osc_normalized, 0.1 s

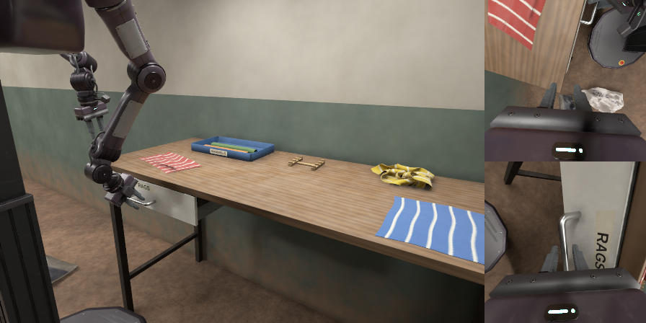R 300 -56 746, 64 -10 -76, 75 -12 64, 28. L 345 169 982, 17 0 -99, -99 0 -17, 34. Base. Camera -432 -832 1202, 87 41 -28, 42 -91 0

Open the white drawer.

[0.000, 0.000, 0.000, 0.000, 0.000, 0.000, 0.96, 0.000, 0.000, 0.000, 0.000, 0.000, 0.000, 0.39, 0.000, 0.000, 0.000]
